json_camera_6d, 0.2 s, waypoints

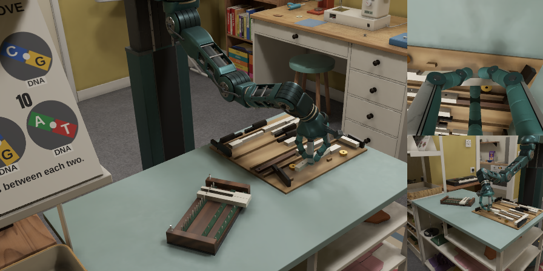R 338 71 1469, 10 86 51, -97 19 -12, 17, tips 0 -14 152, 13 7 152, -19 11 152. Base. Camera 836, -6 -88 -47
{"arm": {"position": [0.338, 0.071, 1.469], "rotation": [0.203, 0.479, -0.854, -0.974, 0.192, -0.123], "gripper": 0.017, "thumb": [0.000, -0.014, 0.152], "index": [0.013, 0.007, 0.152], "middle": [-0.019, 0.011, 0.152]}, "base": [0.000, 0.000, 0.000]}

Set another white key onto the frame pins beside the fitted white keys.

{"arm": {"position": [0.318, 0.048, 1.448], "rotation": [0.125, 0.497, -0.859, -0.987, 0.148, -0.058], "gripper": 0.002, "thumb": [0.000, -0.012, 0.151], "index": [0.009, 0.007, 0.150], "middle": [-0.012, 0.007, 0.149]}, "base": [0.000, 0.000, 0.000]}
